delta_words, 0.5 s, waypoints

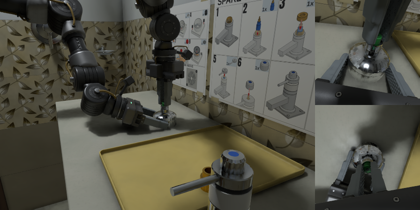R 20 189 642, 0 100 0, 71 0 -71, 14. L 9 250 640, 92 37 15, 17 0 -99, 71. Camera 264, 0 30 95, 100 1 0

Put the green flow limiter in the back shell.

R down 2 tipleft 1 open 10 L right 0 ccw 1 close 9
